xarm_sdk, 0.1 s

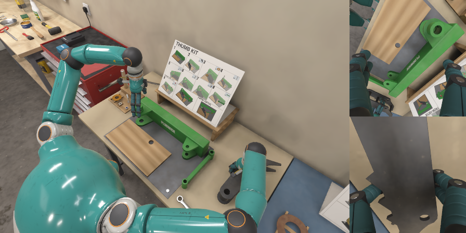R 538 -410 38, 0 -1 -100, 23 97 -1, 56, tips 0 -40 145, 12 32 146, -12 35 147. L 424 103 263, 0 0 -100, 83 56 0, 126, tips 0 75 145, 12 -74 147, -12 -74 147. Base. Camera 61 -446 900, 48 45 -75, 68 -73 0
right.set_servo_cartesian([537.5, -410.4, 38.4, -179.6, 0.0, 166.8])
right.set_gripper_position(377)
right.move_thumb(0.0, -39.8, 145.3)
right.move_index(11.5, 31.9, 146.3)
right.move_middle(-11.5, 34.6, 146.7)
left.set_servo_cartesian([424.1, 102.7, 262.6, 179.8, 0.1, 124.3])
left.set_gripper_position(850)
left.move_thumb(0.0, 75.1, 145.4)
left.move_index(11.5, -74.1, 146.5)
left.move_middle(-11.5, -74.1, 146.5)
base.move(0.0, 0.0, 0.0)

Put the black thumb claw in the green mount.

right.set_servo_cartesian([537.5, -410.4, 38.6, -179.6, 0.0, 166.9])
right.set_gripper_position(317)
right.move_thumb(0.0, -34.8, 145.3)
right.move_index(11.5, 26.9, 146.3)
right.move_middle(-11.5, 29.6, 146.7)
base.move(0.0, -0.1, 0.0)
